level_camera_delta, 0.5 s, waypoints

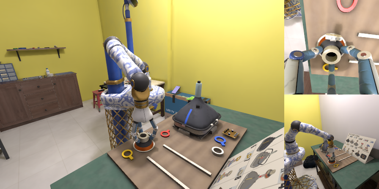R -18 373 511, -1 100 0, 30 0 -95, 52, tips 0 -34 146, 29 17 147, -30 17 147. Base. Camera 435, -2 32 95, 100 6 0

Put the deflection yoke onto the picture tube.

R500500500500500500474t500521494i475486490m526485490 B500500500
